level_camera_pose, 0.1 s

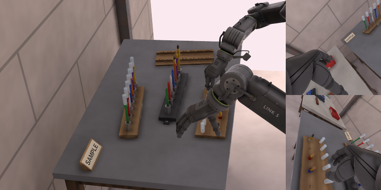R 189 1020 1518, -1 100 0, -81 -1 -59, 22, tips 13 22 105, 20 57 105, 5 57 105, -8 34 55, -18 33 50. L 80 812 1006, 0 100 0, 97 0 -22, 81, tips 13 10 103, 18 -89 104, 3 -90 105, -11 -90 102, -24 -88 86. Base. Camera 1929, -5 56 83, 100 9 0
R547755629499600500419499441022t500500500i500500500m500500500r500500500l500500500 L520703502500600500597500478081t500500500i500500500m500500500r500500500l500500500 B500500500

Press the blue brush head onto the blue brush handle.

R552762625500600499419499441022t500499500
